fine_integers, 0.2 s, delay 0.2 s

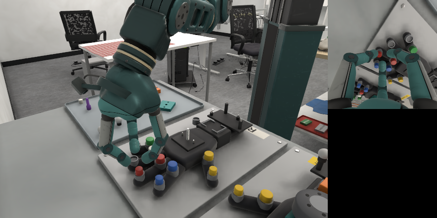R 304 545 79, 0 0 -100, -67 -75 0, 24, tips 0 -20 152, 18 10 153, -17 10 152. Base. Camera 211 845 332, 12 -88 -47, -99 -12 -3
30419,54489,7918,-29338,11202,-38,2369,0,-2016,15226,1768,1020,15272,-1720,993,15247,0,0,0

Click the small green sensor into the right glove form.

34931,46369,9102,-27941,14345,83,2374,0,-1960,15225,1746,1035,15276,-1707,997,15267,4,0,3
